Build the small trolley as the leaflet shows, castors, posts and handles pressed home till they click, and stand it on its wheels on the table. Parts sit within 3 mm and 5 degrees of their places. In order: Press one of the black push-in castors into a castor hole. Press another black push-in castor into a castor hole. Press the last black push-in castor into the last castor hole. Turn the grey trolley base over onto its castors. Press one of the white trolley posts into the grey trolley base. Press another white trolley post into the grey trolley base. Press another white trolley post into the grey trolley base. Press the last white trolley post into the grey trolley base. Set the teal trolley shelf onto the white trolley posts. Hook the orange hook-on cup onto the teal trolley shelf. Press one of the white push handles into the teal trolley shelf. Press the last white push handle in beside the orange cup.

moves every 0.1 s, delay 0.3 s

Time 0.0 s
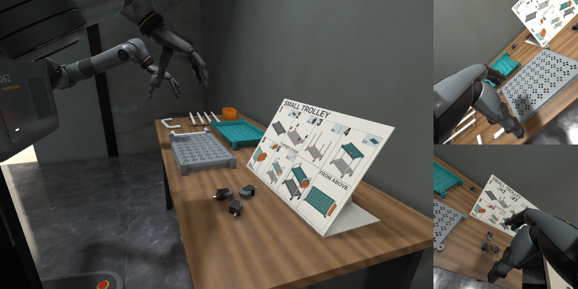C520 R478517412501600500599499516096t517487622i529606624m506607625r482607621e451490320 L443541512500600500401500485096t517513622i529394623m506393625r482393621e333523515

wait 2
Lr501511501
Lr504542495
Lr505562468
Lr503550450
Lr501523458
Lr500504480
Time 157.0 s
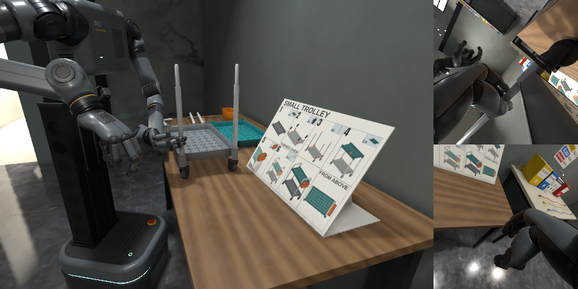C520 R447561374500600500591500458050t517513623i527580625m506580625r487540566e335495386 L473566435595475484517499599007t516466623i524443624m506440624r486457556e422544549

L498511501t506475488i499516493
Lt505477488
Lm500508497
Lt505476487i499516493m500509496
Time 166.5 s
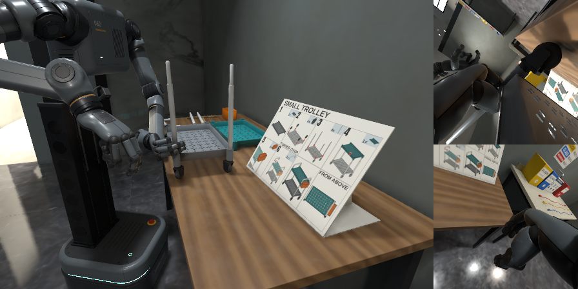C520 R447561374500600500591500458050t517513623i527580625m506580625r487540566e335495386 L473571435595475484517498599000t516453620i524448624m506449622r486457556e422543547

Lt500501500i500500499m500499500
L500501500t500501500i500499500m500499500
Lt500501500i500499500m500498500
Lt500502500i500498500m500498500
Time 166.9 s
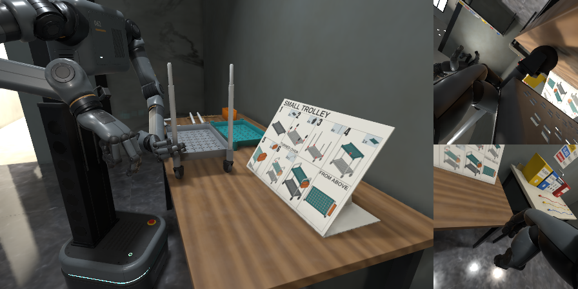C520 R447561374500600500591500458050t517513623i527580625m506580625r487540566e335495386 L473573435596475484517498599000t516454621i524446625m506449622r486457556e422543546

Lt499507501i501494500m500494501r500501502
Lt500518502i501489500m500487502r500501505
Lt501528502i501484500m500483502r500502507
Lt502532500i502483500m500482501r500502506
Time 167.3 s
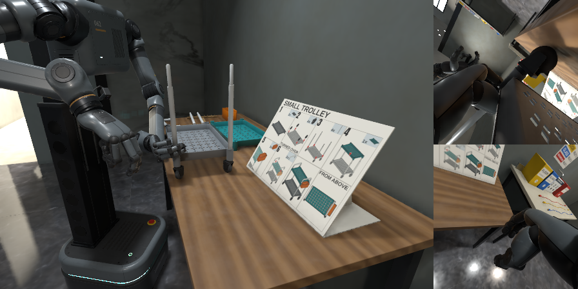C520 R447561374500600500591500458050t517513623i527580625m506580625r487540566e335495386 L473573435596475484517498599000t516456621i524444625m506446622r486458556e422543546

Lt502527499r500501505
Lt502519498
L502500502t502510499r500500502
L501495502t501501500m500499500
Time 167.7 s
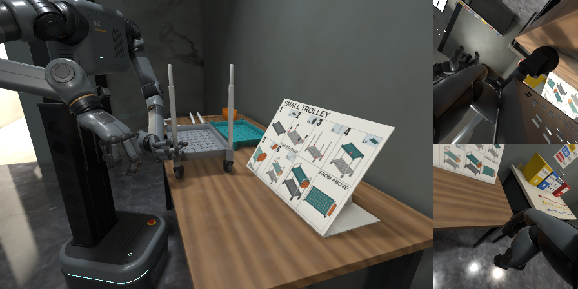C520 R447561374500600500591500458050t517513623i527580625m506580625r487540566e335495386 L473573435596476484516498599044t517486623i526426625m506426625r487460564e422543546

L501490502t501496500
L497488501t500493501
L492489500t499489502
L489491500t499490502
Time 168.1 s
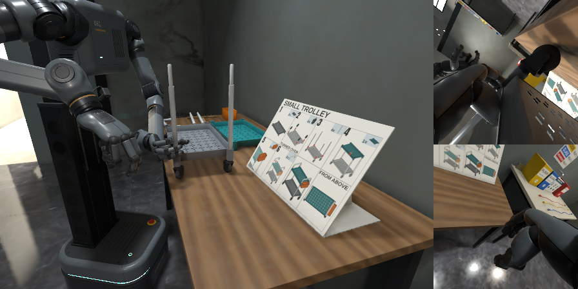C520 R447561374500600500591500458050t517513623i527580625m506580625r487540566e335495386 L473571436596476484516498599059t518498622i526422625m506423625r487460566e422543547

L488492500
L488492500
L489493500
L493496500
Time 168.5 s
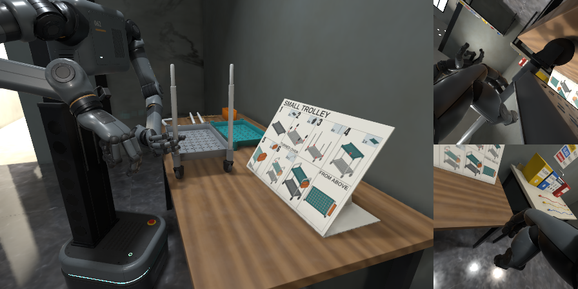C520 R447561374500600500591500458050t517513623i527580625m506580625r487540566e335495386 L470567436596476484517498599048t517487624i526422625m506422625r487460566e421544550

L497498500
hold
hold
hold
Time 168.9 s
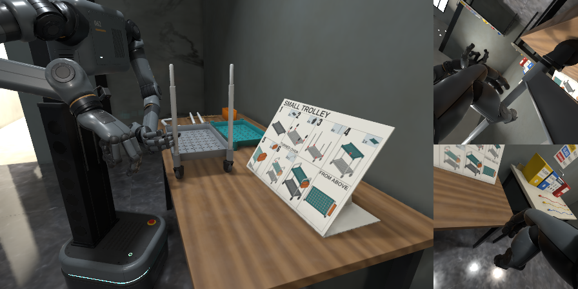C520 R447561374500600500591500458050t517513623i527580625m506580625r487540566e335495386 L466565436596476483517498599046t517485624i526422625m506422625r487460566e418545551

hold
hold
hold
hold
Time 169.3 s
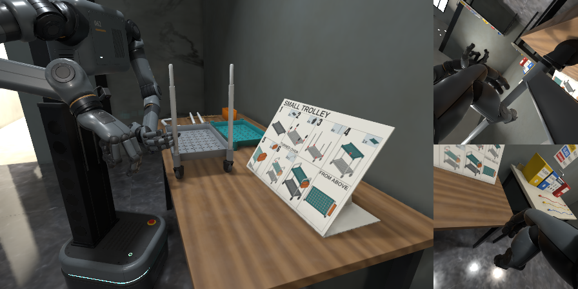C520 R447561374500600500591500458050t517513623i527580625m506580625r487540566e335495386 L466565436596476483517498599046t517485624i526422625m506422625r487460566e418545551

hold
hold
hold
hold
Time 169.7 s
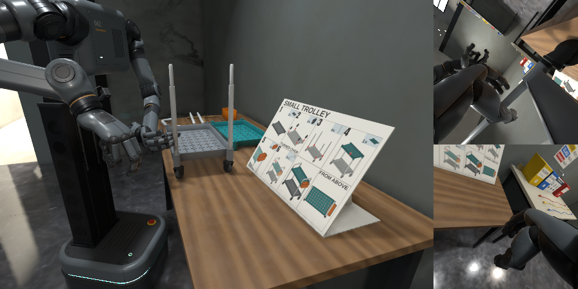C520 R447561374500600500591500458050t517513623i527580625m506580625r487540566e335495386 L466565436596475483517498599046t517485624i526422625m506422625r487460566e418545551

hold
Lt499501500i500501500
L500499501500500504500t499500500
L501499502500500509500t500492499i500504500m500504499r500499499
